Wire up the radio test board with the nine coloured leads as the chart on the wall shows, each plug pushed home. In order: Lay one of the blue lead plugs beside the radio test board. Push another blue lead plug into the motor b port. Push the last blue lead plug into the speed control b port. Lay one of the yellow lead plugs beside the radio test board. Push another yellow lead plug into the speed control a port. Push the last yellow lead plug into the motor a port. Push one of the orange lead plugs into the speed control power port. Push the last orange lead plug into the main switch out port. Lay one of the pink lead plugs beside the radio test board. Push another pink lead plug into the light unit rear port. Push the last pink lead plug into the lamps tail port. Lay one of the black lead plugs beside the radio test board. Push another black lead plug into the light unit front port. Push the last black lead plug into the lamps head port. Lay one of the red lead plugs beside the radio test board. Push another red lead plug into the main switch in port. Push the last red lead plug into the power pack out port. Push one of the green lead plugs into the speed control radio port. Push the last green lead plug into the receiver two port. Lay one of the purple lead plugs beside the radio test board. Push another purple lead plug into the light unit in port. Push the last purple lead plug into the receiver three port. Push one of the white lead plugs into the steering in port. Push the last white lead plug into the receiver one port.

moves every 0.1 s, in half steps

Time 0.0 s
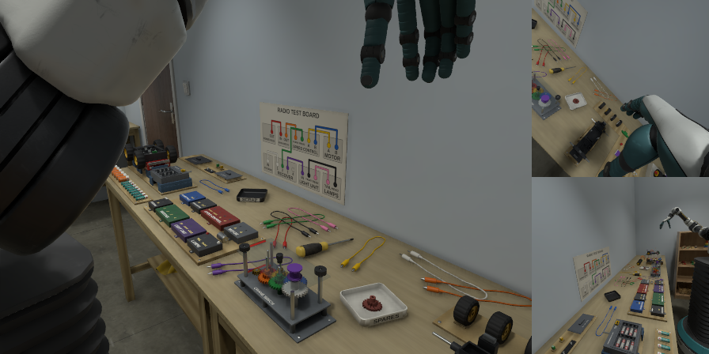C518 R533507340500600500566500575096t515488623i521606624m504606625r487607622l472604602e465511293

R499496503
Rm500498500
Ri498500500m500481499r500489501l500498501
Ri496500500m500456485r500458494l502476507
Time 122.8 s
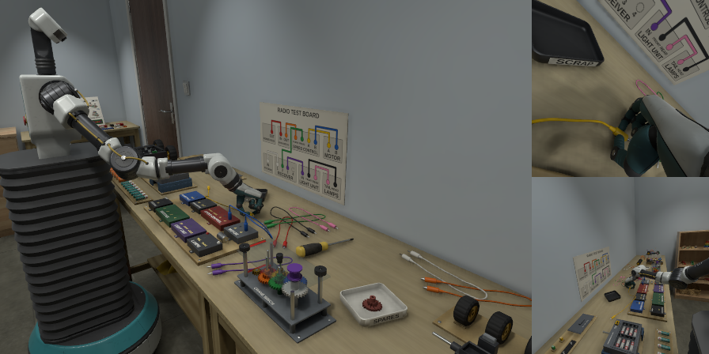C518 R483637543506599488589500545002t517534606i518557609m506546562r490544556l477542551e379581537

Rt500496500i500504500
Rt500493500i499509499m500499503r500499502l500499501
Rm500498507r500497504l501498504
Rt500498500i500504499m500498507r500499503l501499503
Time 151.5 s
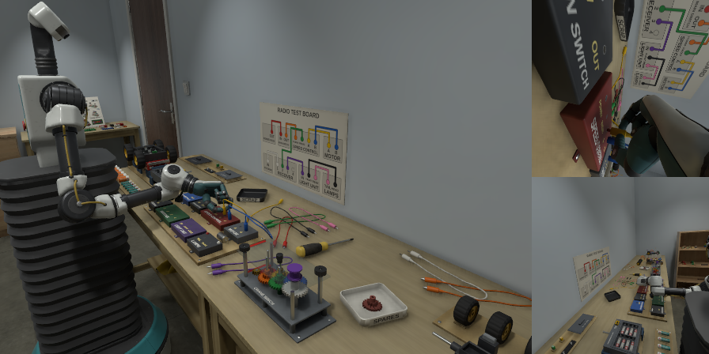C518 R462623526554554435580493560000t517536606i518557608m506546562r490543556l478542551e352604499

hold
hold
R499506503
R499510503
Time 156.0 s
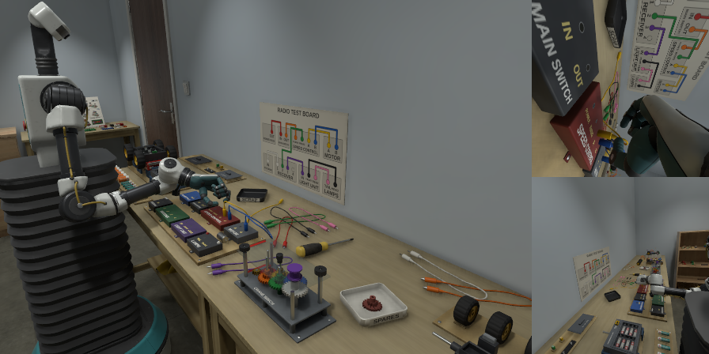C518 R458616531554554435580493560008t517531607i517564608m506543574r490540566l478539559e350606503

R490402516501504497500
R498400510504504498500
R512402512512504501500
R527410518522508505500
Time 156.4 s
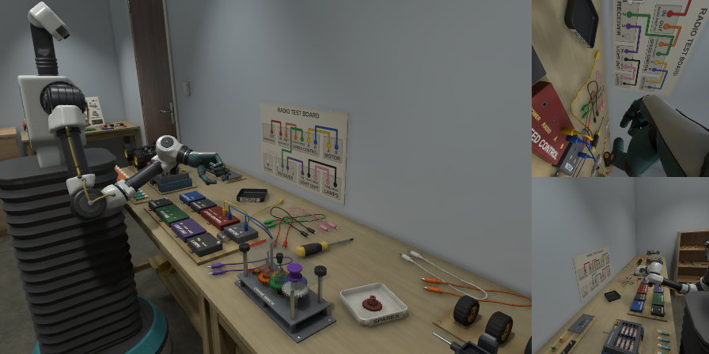C518 R459598533552557436581489557008t517530607i517564608m506543574r490540566l478539559e357606505

R546424531538514506500
R563438543554520507500
R572456548562524508500
R575468546564524509500
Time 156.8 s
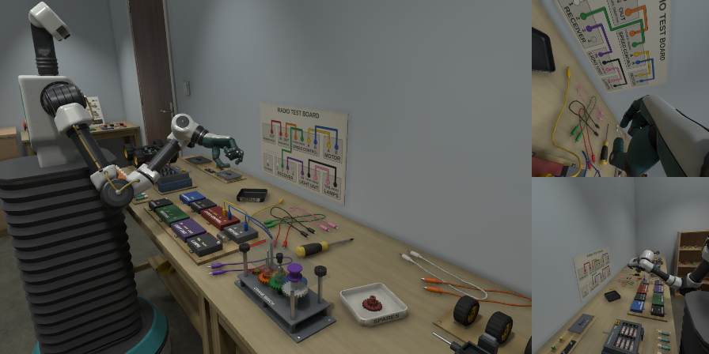C518 R471588542540580456589476538008t517530607i517564608m506543574r490540566l478539559e377601514

R574480542564526509500
R568486541563528507500
R564492540562528508500
R563496539560526509500
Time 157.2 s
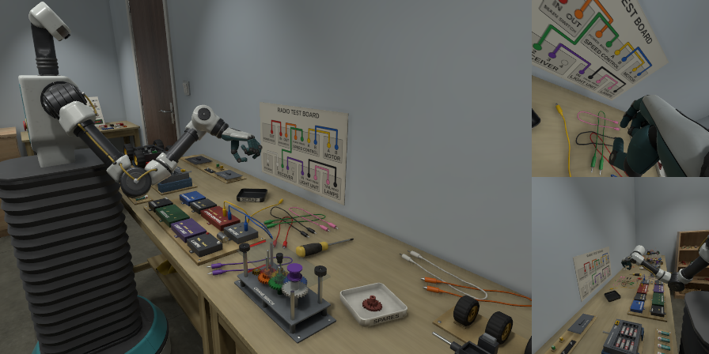C518 R484587550530594484595472512008t517530607i517564608m506543574r490540566l478539559e390594522

R562502537560526509500
R564510536561528511500
R563520539562530513500
R563532539562530514500
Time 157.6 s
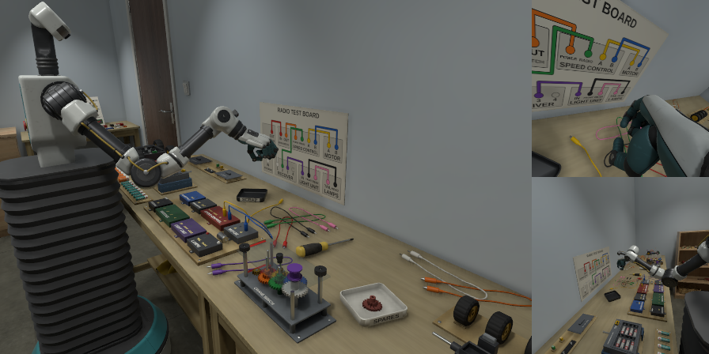C518 R498590560521595523597484480008t517530607i517564608m506543574r490540566l478539559e397589527

R557552535557528513500
R547574529548526512500
R528592517530518508500
R513604509515508504500
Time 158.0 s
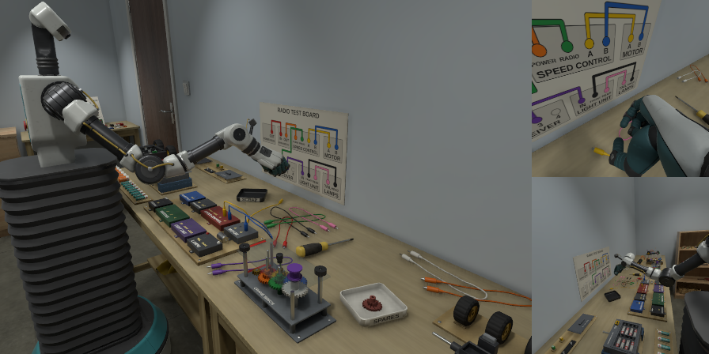C518 R507605566519586547593500463008t517531607i517564608m506543574r490540566l478539559e400587532

R500602504504502500500
R496594502
R496574500
R496556500
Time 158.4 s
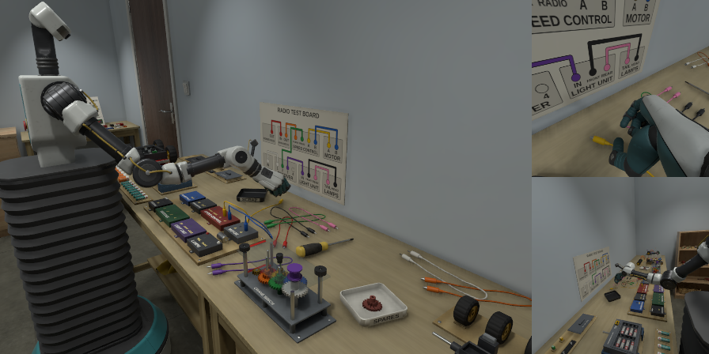C518 R507624566519586548593500463008t517531607i517564608m506543574r490540566l478539559e396590533

R496530500
hold
hold
hold
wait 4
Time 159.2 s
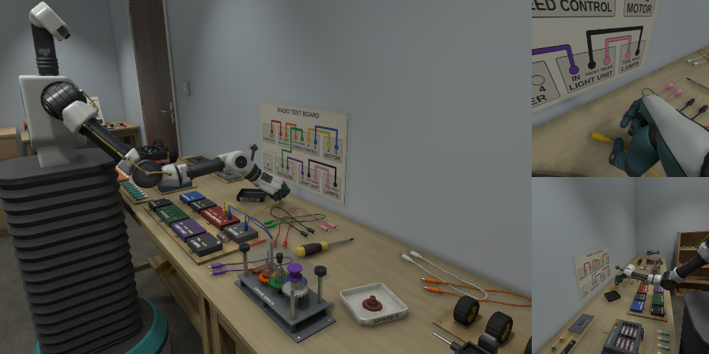C518 R507626566519586548593500463008t517530607i517564608m506543574r490540566l478539559e396591534

R504512518
R511528532
R514538542
R513532536499502498500
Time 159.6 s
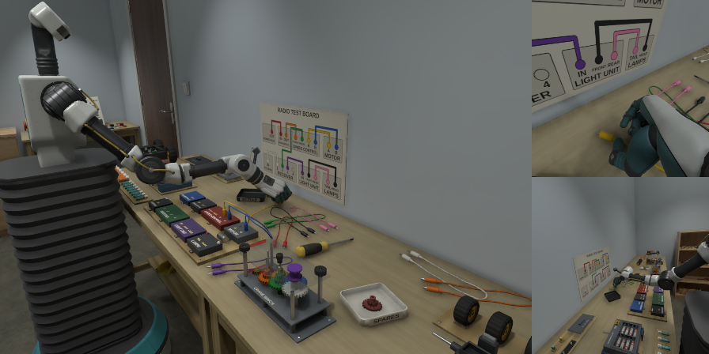C518 R509632571519586548593500463008t517531607i517564608m506543574r490540566l478539559e398588540

R507528523
R500520509
R497512504
R500502504
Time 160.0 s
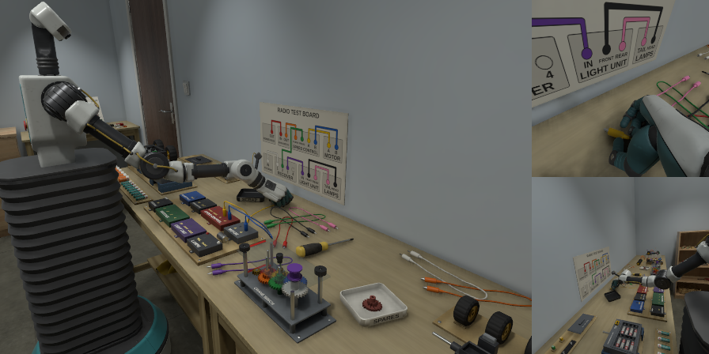C518 R510637574520586547593500462008t517530607i517564608m506543574r490540566l478539559e399586545

hold
R497496504
R496496502
hold
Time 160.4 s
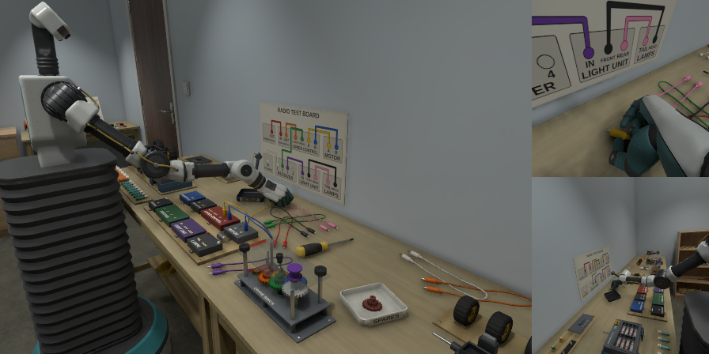C518 R511637575520586547593500462008t517530607i517564608m506543574r490540566l478539559e399586546

hold
R497498499t500505500i501494500
R497502499
Ri501494500
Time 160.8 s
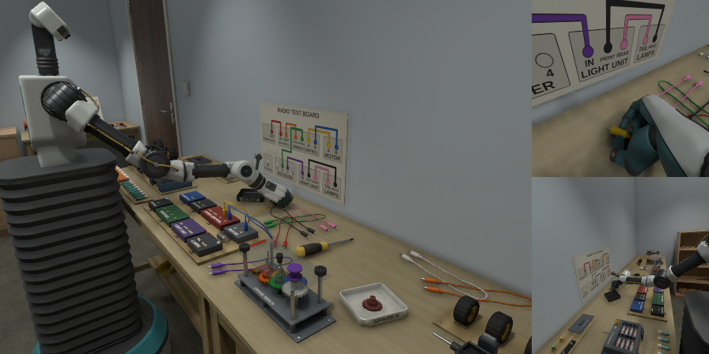C518 R511638575520586547593500462002t517534607i518559609m506543574r490540566l478539559e399585546

Rt500501500i500494500
Rt501506496i502491495m500500499r500500499l501500499
R496500502t502517490i504482488m500500497r500500497l501500497
Rt504525483i506477481
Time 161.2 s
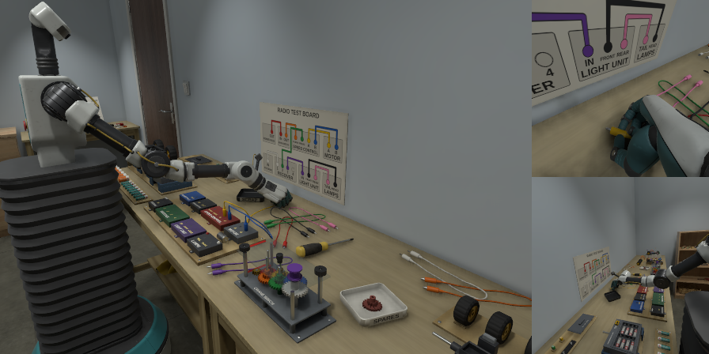C518 R511638575520586547593500462000t518535606i519556608m507543572r490540564l479539557e400585546

Rt503522486i504479485m500500497r500500497l501500497
Rt503524484i505477483m500500497r500500497
Rm500500497r500500497l501501498
R497496499m500500497r500500497l500500498
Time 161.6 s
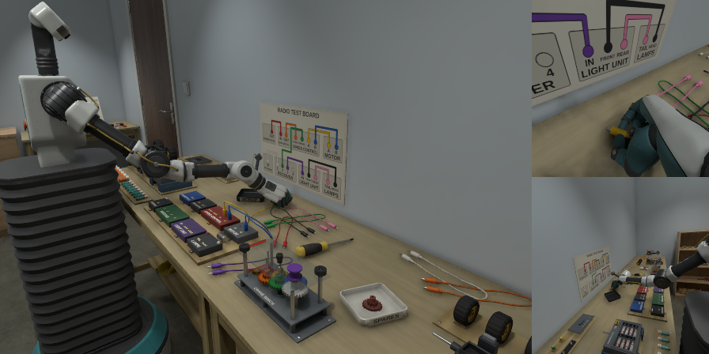C518 R511638575520586547593499462000t518536606i519556608m507543569r490540561l479540555e400585546

R498492501m500500497r500500497l500500498
R498484501
R496474502t503520487i505480485m500500497r500501497l500501498
R496464500t502516490i503483488m500500497l500501498
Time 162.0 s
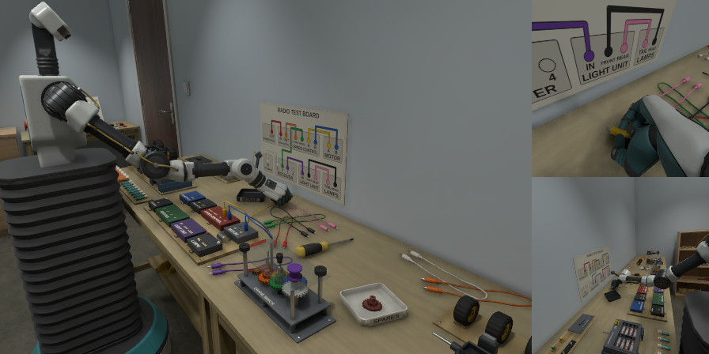C518 R511635575520586547593500462000t517536606i518556608m507543565r490540557l479540552e399586545

R496460500t502511493i503487492m500500497r500501498l500501498
R497470499t501510494i502488493m500501498r500501499l500501499
R497484499
hold
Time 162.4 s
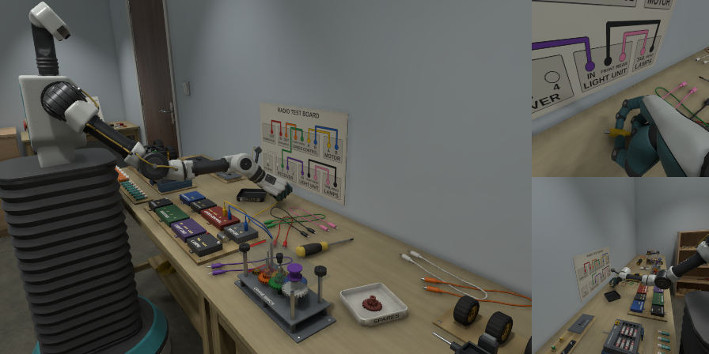C518 R511631575520586547593500462000t516535606i525554608m507544562r490541556l478541551e399586544

Rt503512493m500501500r499502500l500501500
hold
hold
hold
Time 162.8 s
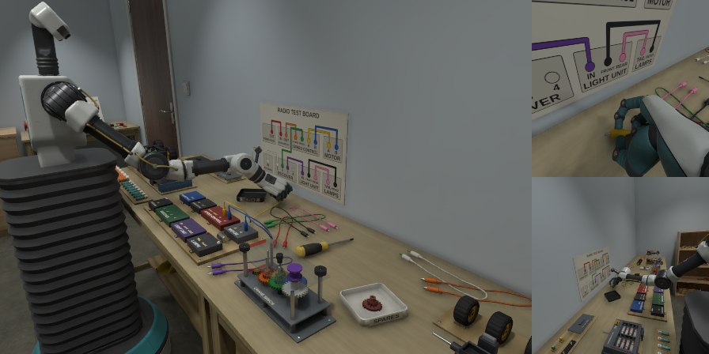C518 R511631575520586547593500462000t515535606i526554607m507545562r490543556l478542551e399586544

R496466502t505512493
R498432501
R501402497495492498500t506513492i496489493
R501396493488482497500
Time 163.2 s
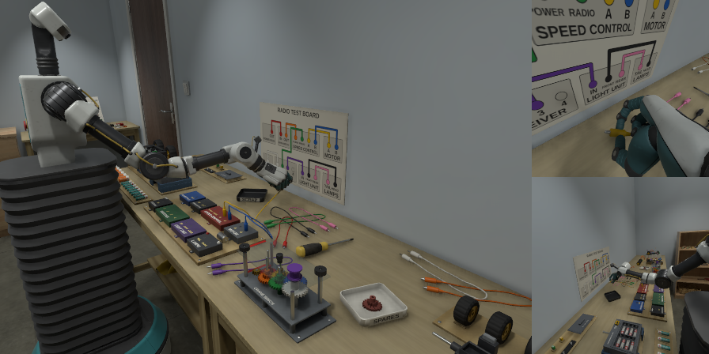C518 R511621575519586547593499463000t516535606i523555608m507545562r490543556l478542551e399586542

R505406487478466495500t506512493i498489494
R506428484470454492500t504514492i502489494
R508450480464448489500t502512493i502490494
R507462481464446486500t501512494
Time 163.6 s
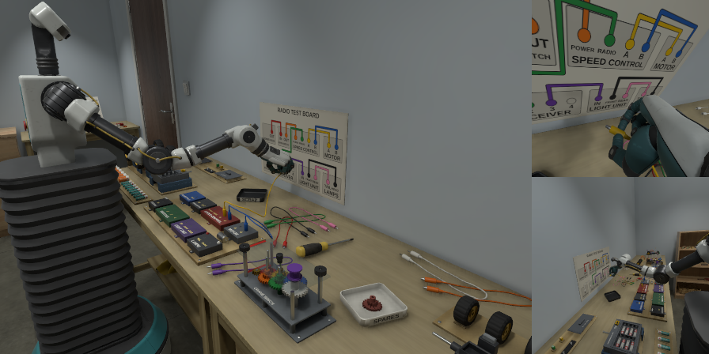C518 R513605571512594531599488497001t520535606i519556608m507545562r490543556l478542551e404581539

R506468480464444484500
R506472480465444481500
R506474480464446480500
R503478479465446477500t501513493i503489493
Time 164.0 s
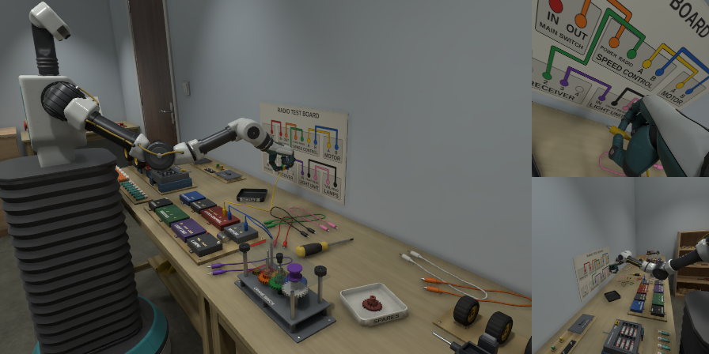C518 R514601566516598512590480538001t520535606i519556608m507545562r490543556l478542551e408576536

R503482479464446475500r500500499
R503482479465446473500
R503482479465446473500t500512494i502490494
R502482477466446470500t500513494i502489493
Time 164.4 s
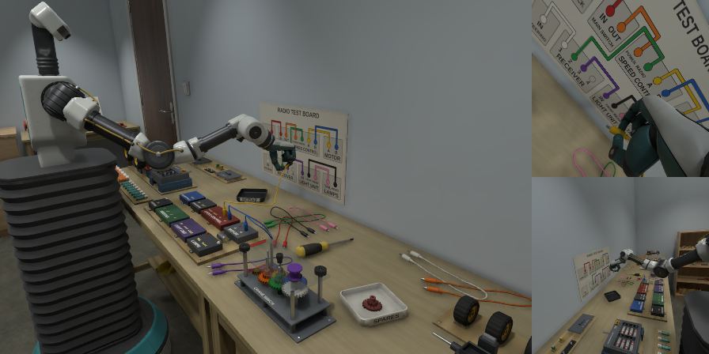C518 R516598561533594498565479573001t520535606i519556608m507545562r490543556l478542551e409574532

R502482477467448467500t501516492i503486491
R500484476467450467500t501513493i501488492
R500486476469454468500t502516491i500485490
R499488480472458469500t502511494i501489493
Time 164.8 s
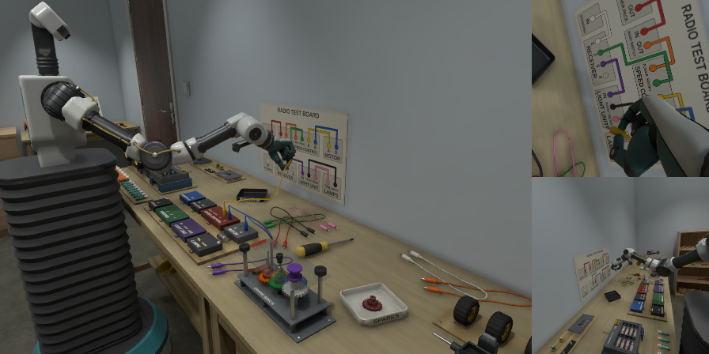C518 R518595556555583493533486593000t519535606i519556608m507545562r490543556l478542551e409574525

R500490482478464473500
R500490487483472477500
R500490491489484485500
R496494497
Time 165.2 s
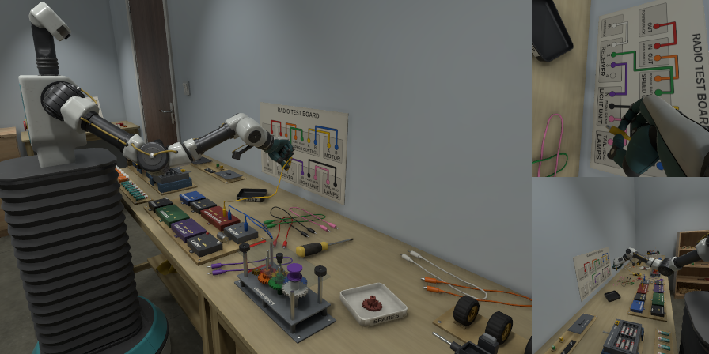C518 R519594553566575494516493598000t520535606i519556608m507545562r490543556l478542551e408574521

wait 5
R496496500
hold
hold
Rt500511494
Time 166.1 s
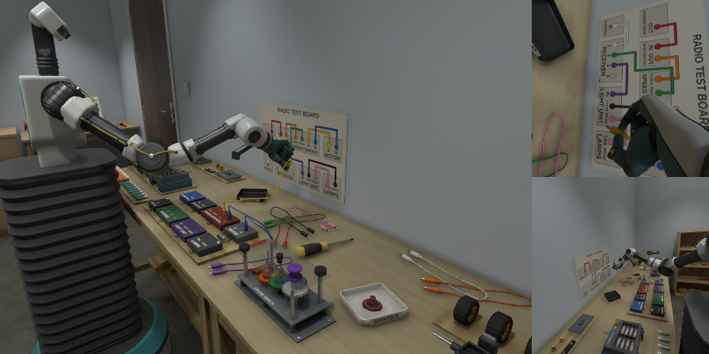C518 R519594553567574494516494599000t520535606i519556608m507545562r490543556l478542551e408574521

hold
hold
B496501500
B485505500
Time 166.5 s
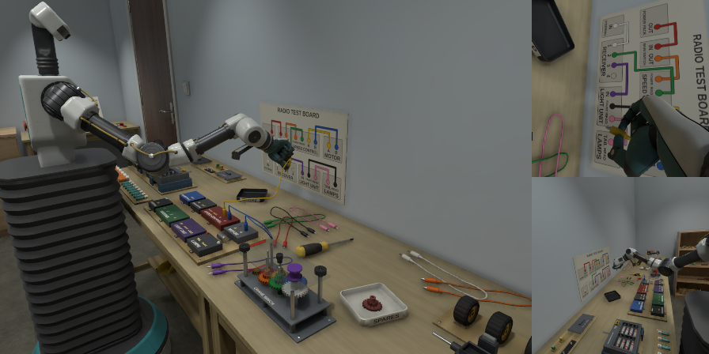C518 R519594553566575494516494599001t519535606i519556608m507545562r490543556l478542551e408574520

B470510500
B457515499
B449518499
B449518499
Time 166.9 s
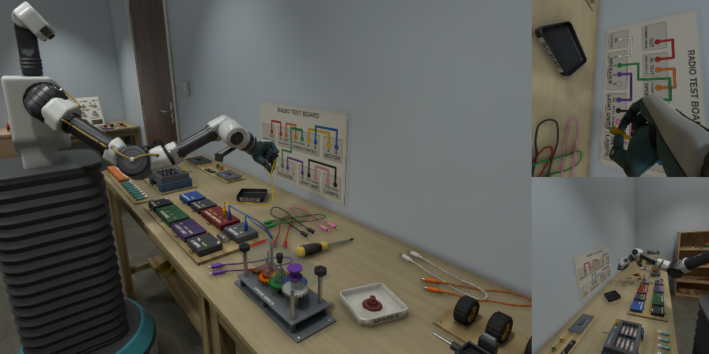C518 R502594548567574494516494599001t519535606i519556608m507545562r490543556l478542551e390575514

B455515500
B466511500
B482506500
hold
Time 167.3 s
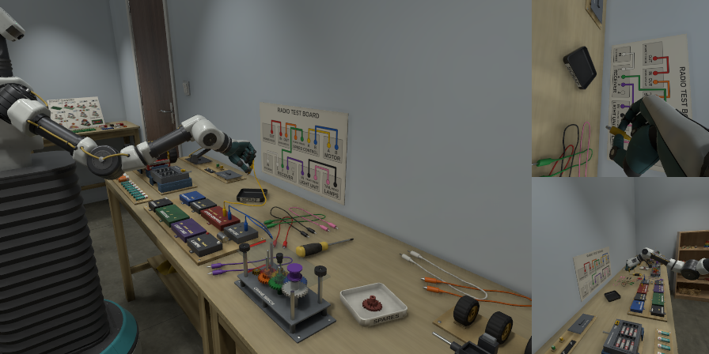C518 R485593543567574494516493598001t519535606i519556608m507545562r490543556l478542551e376574512

hold
hold
hold
hold
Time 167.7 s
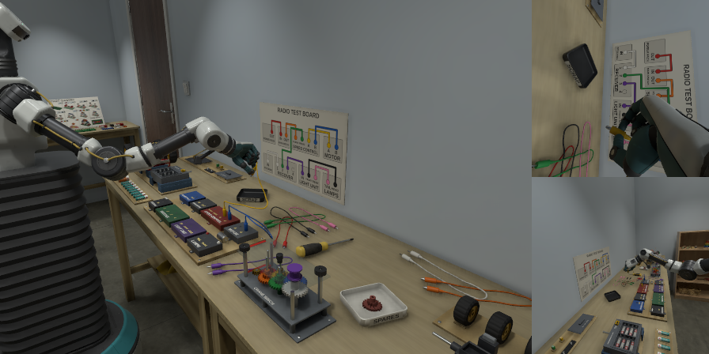C518 R488595544566575494516494599001t519535606i519556608m507545562r490543556l478542551e377574512

hold
Rt499511494
hold
hold
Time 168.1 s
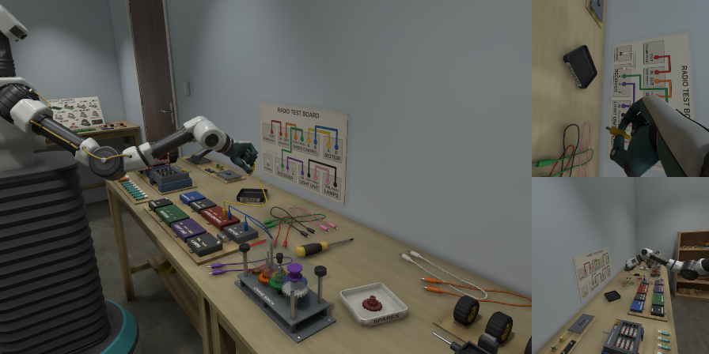C518 R487594543567574494516494599001t518535606i519556608m507545562r490543556l478542551e376574511

hold
hold
hold
hold
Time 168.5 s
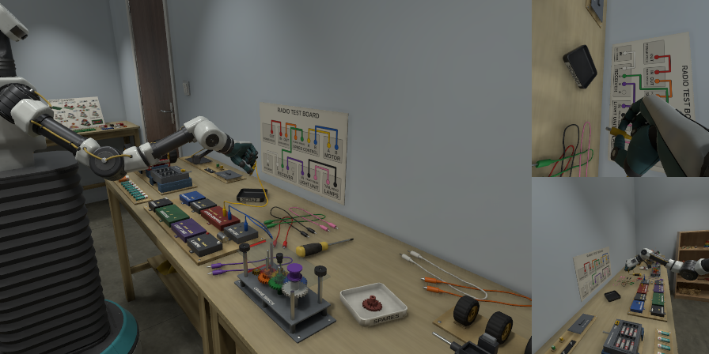C518 R487594544567574494516494599001t517535606i519556608m507545562r490543556l478542551e376574511

hold
R486498471502502499500
R476500441502504499500
R464502406501504497500t502513494i503488492
